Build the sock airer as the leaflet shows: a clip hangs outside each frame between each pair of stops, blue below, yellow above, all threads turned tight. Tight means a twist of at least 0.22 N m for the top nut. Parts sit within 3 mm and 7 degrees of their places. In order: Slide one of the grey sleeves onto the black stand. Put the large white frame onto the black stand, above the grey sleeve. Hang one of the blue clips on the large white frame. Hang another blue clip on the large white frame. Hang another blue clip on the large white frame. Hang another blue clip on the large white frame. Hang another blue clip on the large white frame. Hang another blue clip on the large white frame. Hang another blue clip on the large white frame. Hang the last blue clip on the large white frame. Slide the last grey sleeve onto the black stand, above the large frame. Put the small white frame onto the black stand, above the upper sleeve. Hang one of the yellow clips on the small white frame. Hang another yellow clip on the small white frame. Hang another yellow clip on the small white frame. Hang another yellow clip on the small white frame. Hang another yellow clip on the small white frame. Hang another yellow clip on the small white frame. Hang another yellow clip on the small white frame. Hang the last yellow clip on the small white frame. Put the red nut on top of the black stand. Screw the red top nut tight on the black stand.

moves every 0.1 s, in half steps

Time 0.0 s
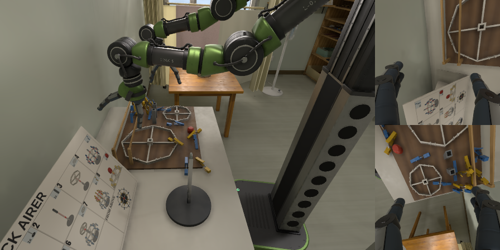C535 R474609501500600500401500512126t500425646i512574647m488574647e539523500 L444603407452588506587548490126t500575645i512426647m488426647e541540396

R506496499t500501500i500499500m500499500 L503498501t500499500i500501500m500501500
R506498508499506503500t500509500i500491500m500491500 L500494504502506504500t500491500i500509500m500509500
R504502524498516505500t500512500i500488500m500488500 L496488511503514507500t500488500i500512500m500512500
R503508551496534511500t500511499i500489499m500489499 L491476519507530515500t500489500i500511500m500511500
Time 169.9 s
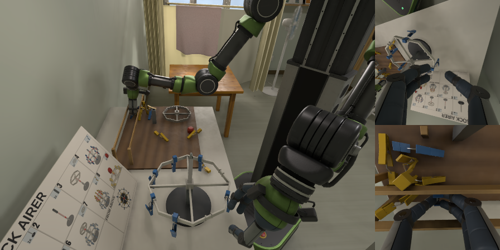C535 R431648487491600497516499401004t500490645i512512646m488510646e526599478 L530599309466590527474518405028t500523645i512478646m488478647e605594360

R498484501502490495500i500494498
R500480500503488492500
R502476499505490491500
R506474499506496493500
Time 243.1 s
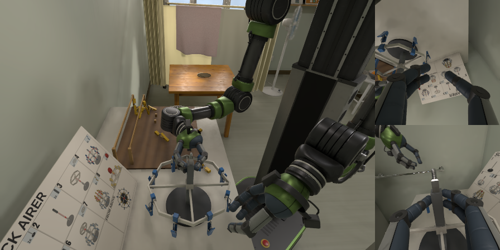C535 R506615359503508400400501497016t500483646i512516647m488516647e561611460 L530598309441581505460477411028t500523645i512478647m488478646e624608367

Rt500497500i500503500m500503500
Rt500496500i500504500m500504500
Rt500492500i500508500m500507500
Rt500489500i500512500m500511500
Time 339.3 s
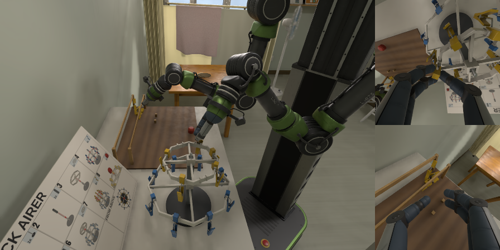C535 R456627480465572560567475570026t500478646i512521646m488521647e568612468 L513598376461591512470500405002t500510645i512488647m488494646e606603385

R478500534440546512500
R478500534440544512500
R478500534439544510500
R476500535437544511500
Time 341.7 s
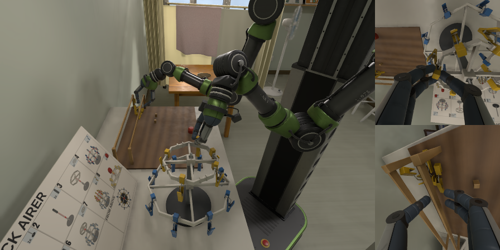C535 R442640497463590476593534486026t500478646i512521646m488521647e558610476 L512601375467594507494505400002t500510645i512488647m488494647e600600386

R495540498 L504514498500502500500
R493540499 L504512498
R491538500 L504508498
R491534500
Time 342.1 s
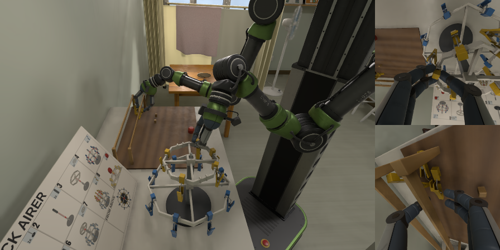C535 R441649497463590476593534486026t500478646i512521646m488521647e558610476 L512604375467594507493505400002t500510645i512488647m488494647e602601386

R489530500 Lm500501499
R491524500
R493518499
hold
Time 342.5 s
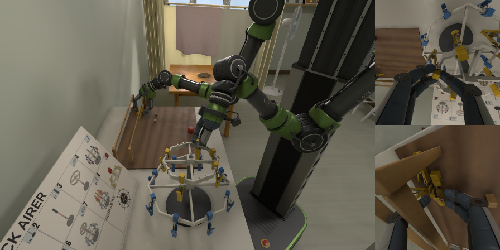C535 R439654497463590476593534486026t500478646i512521646m488521647e556610476 L512604375467594507493505400002t500510645i512488647m488494646e602601386

hold
hold
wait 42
Rt500502500m500498500 Li500510496m500499500
Rt500506500i500496501m500494500 Lt500498499i500505498m500499500
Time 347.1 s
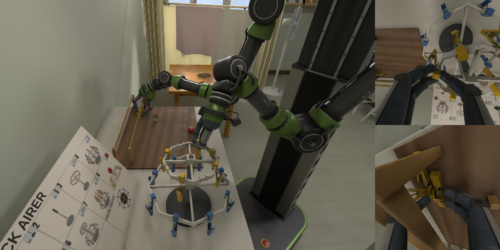C535 R438654497463590476593534486026t500478646i512521646m488521647e556610476 L512604375467594507493505400002t500510645i512488647m488494646e602601386

Lt500501500i500499500
Rt500506500i500495500m500494500 Lt500502500i500498500m500498500
Rt500506500i500494500m500494500 Lt500503500i500497500m500497500
Rt500506500i500494500m500494500 Lt500504500i500497500m500496500
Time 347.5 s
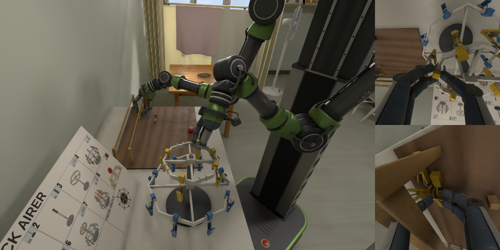C535 R438654497463590476593534486014t500484646i512516647m488515647e556610476 L512604375467594507493505400006t500512645i512486647m488493646e602601386

Rt500506500i500494500m500494500 Lt500509500i500491500m500487500
Rt500503499i500498499m500498499 Lt500509501i500493500m500487501
Rt500506497i500496498m500495498
Rt500509495i500494497m500493496 Lt500503500
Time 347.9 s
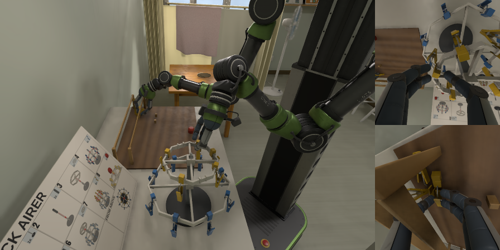C535 R439654497463590476593534486009t500487646i512514647m488513648e556610476 L513604375467594507493505400024t500521645i512479647m488481646e602601386

Ri500493497m500492496
R502496499t500508497m500491496 L504494500
R503492501t500506498m500490496 L506486499
R504482500501502502500i500496499 L510476498
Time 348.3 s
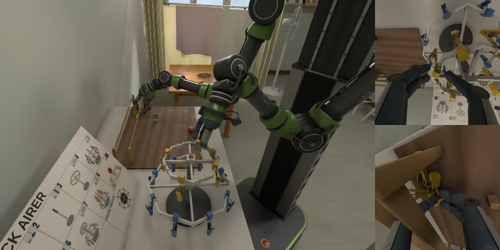C535 R438654497463590476593534486002t500491644i512510646m488510646e556610476 L513603375467594507493505400027t500523645i512478647m488479647e602601386

R506474499m500494498 L514468496
R505470491 L514466498
R505470482 L513470499
R505478467 L508480499
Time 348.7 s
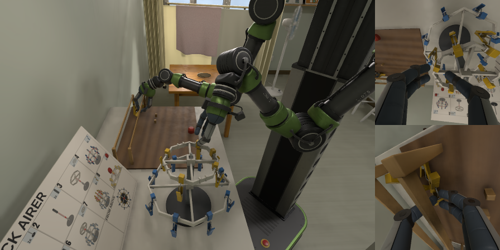C535 R439650496462590477593535485001t500491644i512510646m488509646e557610475 L514598375467594507493505400027t500523645i512478647m488479647e600600386

R506486454 L506490499
R507494447501496497500
R508498444503490497500
R509502448503476492500
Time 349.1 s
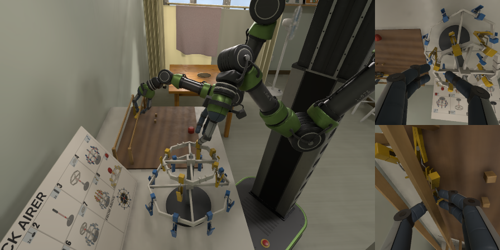C535 R440648487464590477593534487001t500491644i512510646m488509646e559610473 L515597374467594507493505400027t500523645i512478647m488479647e600600386

R512506453505462487500
R514506459507448481500
R518508461508440479500
R517508464508440479500
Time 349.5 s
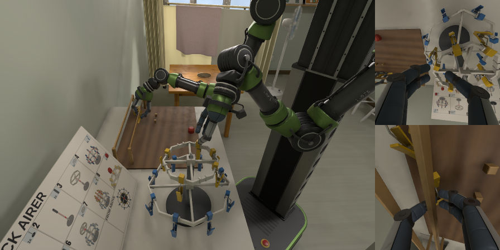C535 R442650480477594473596526509001t500491644i512510646m488509646e553609475 L515597374467594507493505400027t500523645i512478647m488479647e600600386

R517510468509444481500
R514510472508452483500i500496498 L504498498
R514510476506458484500
R511508480503468488500
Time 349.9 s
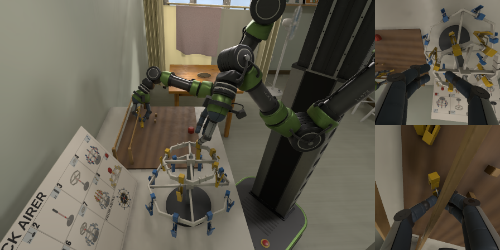C535 R445652474499597474589513544001t500491644i512510646m488509646e545607476 L515597374467594507493505400027t500523645i512478647m488479647e600600386

R509506485502476490500
R507504490502486495500
hold
hold
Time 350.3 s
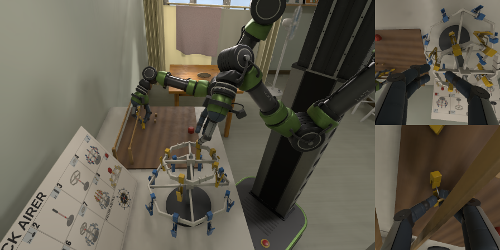C535 R445653473505597476584509553001t500491644i512511646m488509645e542606476 L515597374467594507493505400027t500523645i512478647m488479647e600600386

hold
Rt500503499i500496499m500497499
Rt500501500i500499500m500499500
Rt500499500i500501500m500501500
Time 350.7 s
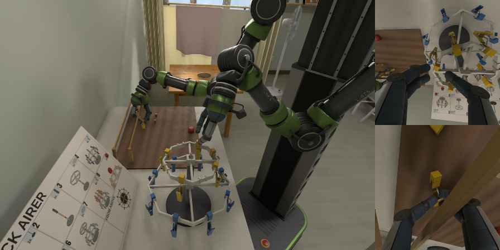C535 R446653473506597476584509554002t500491644i512511646m488509646e542606476 L515597374467594507493505400027t500523645i512478647m488479647e600600386

Rt500497500i500502500m500503500
Rt500496500i500504500m500504500
R502500499t500493500i500506499m500506500
Rt500489501i500511500m500512501
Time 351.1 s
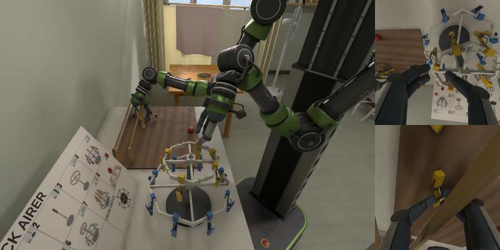C535 R446654472506597476584508554012t500485644i512516646m488513645e542606476 L515597374467594507493505400027t500523645i512478647m488479647e600600386

Ri500511500m500514502
Rt500494501i500510500m500513502
Ri500501500m500504500
R503496501i500498500m500498500
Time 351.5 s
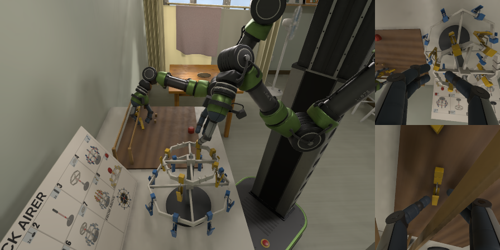C535 R446654472506597476584508553031t500478645i512526646m488526647e542606476 L515597374467594507493505400027t500523645i512478647m488479647e600600386

R502490499t500499500
R502482499500498500500i500498500
R499472498
R497466499
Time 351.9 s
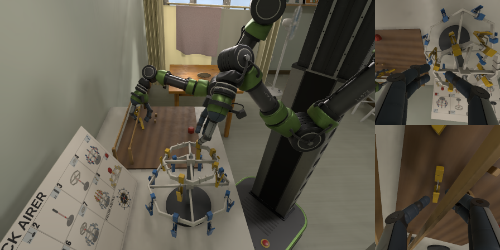C535 R445651472506597476584508554028t500477645i512523646m488522647e541606476 L515597374467594507493505400027t500523645i512478647m488479647e600600386

R495462498
R493460499
R493458499
R497460499
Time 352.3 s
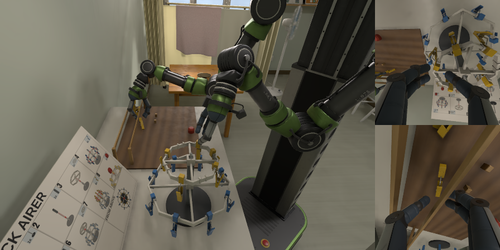C535 R444645472506597476584508554028t500477645i512523646m488522647e539605477 L515597374467594507493505400027t500523645i512478647m488479647e600600386

R500458500
R504458500
R504458500
R506460499
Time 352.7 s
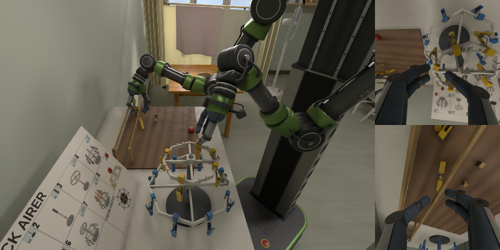C535 R444637472506597476584509554028t500477645i512523646m488522647e538604477 L515597374467594507493505400027t500523645i512478647m488479647e600600386

R504460500
R504460500
R503466501
R504474500
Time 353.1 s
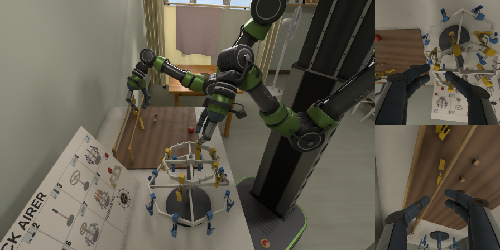C535 R444631472506597476584508554028t500477645i512523646m488522647e537604477 L515597374467594507493505400027t500523645i512478647m488479647e600600386

hold
R502492499
hold
hold
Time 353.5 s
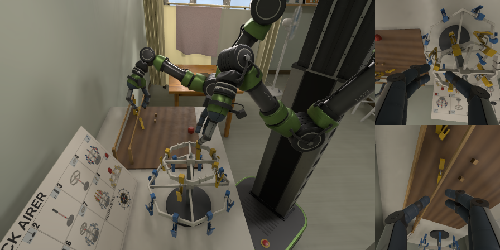C535 R444630472506597476584508554028t500477645i512523646m488522647e536603477 L515597374467594507493505400027t500523645i512478647m488479647e600600386

hold
R506478493508502499500t500498500i500501500m500502500
R511456486518504496500
R516426473537508494500
R521412460550510495500
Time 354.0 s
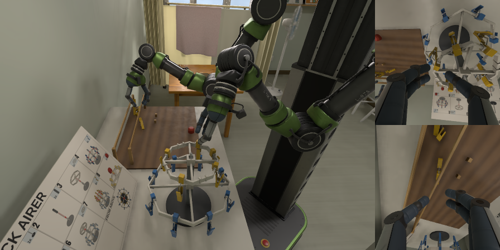C535 R445624471507599485585502553031t500475645i512523646m488524647e535603475 L515597374467594507493505400027t500523645i512478647m488479647e600600386

R526414451563510498500
R531432447569508502500
R531460447570502510500
R532488448571498516500
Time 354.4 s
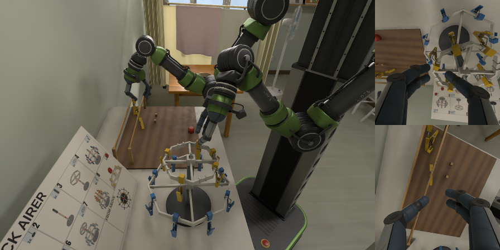C535 R449612463506597523587483546032t500475645i512523646m488524647e533602465 L515597374467594507493505400027t500523645i512478647m488479647e600600386

R531520453568492524500
R532544455566486530500
R530568456564480535500
R531588457561476538500
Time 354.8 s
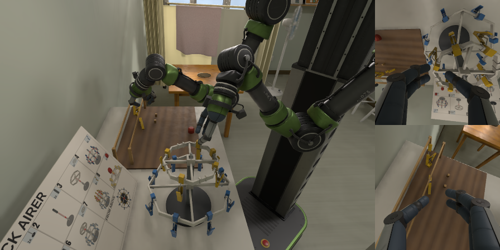C535 R453616456492583555588479543032t500475645i512523646m488524647e548608458 L515597374467594507493505400027t500523645i512478647m488479647e600600386

R530606460555472539500
R528614465548470538500
R523602472536474532500
R518580481526480523500
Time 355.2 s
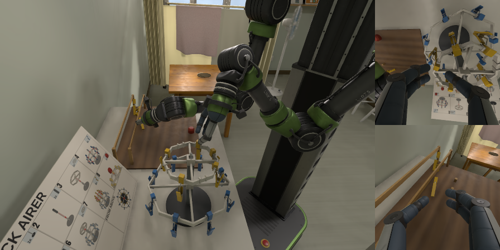C535 R458636449463554576584484552032t500475645i512523646m488524647e566611463 L515597374467594507493505400027t500523645i512478647m488479647e600600386

R510546489
R505522496
R502504499501498502500
hold
